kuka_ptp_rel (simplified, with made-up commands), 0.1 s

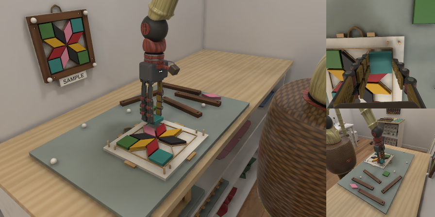R joints -13 20 36 97 14 26 -4, 531 144 78, 0 11 -99, 8 -99 -11, 48. Torso joints 292. Base. Camera 17 668 477, 59 -66 -46, -76 -65 -4

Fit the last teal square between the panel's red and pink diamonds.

PTP_REL {A1 0.00, A2 0.26, A3 0.10, A4 -0.16, A5 0.08, A6 -0.19, A7 -0.09}
GRIP(39.2)
